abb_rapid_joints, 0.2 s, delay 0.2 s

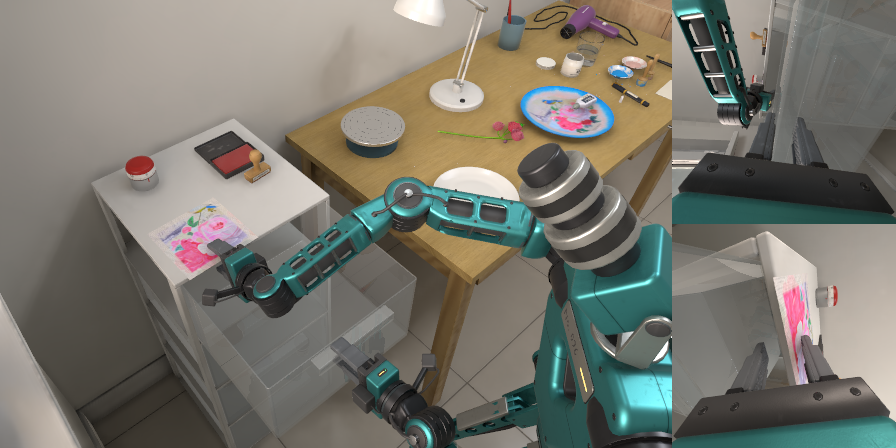R joints 94 13 -112 57 -147 81 13, 715 -245 863, 66 -67 -33, 23 -23 94, 47. L joints 27 22 -48 126 10 -46 116, 454 -50 850, 70 -69 -16, -11 11 -99, 27. Torso joints 22. Camera 425 453 1702, 5 -69 -72, -100 -8 0
T_ROB_R: MoveAbsJ [94.2,13.3,-112.4,57.2,-146.6,81.4,13.4], vmax, fine, tool0;
T_ROB_R: g_MoveTo 47.4;
T_ROB_L: MoveAbsJ [27.1,22.0,-48.2,125.7,10.5,-46.0,116.2], vmax, fine, tool0;
T_ROB_L: g_MoveTo 26.5;
Set_torso [22.4];

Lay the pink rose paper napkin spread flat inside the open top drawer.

T_ROB_R: MoveAbsJ [95.7,13.8,-111.8,62.0,-145.9,85.4,14.4], vmax, fine, tool0;
T_ROB_R: g_MoveTo 47.0;
T_ROB_L: MoveAbsJ [27.9,22.1,-48.4,125.8,11.6,-47.0,116.0], vmax, fine, tool0;
T_ROB_L: g_MoveTo 0.5;
